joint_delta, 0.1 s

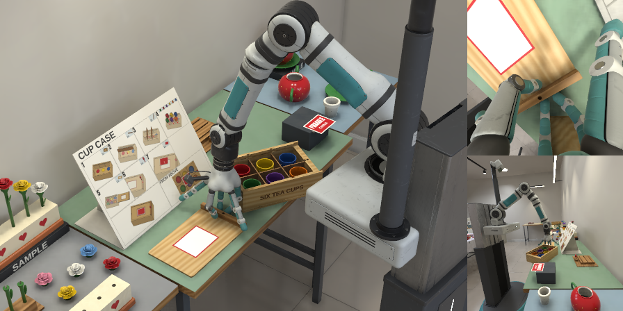R joints -18 46 112 22 22 79, 499 181 25, -3 14 -99, 15 -98 -14, 28, tips 0 -22 146, 111 -36 131, 13 18 146, -13 17 146, -111 -36 131. Torso joints 753. Base. Camera -714 1315 1435, 58 -57 -59, -70 -71 -1

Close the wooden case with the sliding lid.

R500504498502498498494t500503500i502499499m498497500r502498500l498499498 B500500500
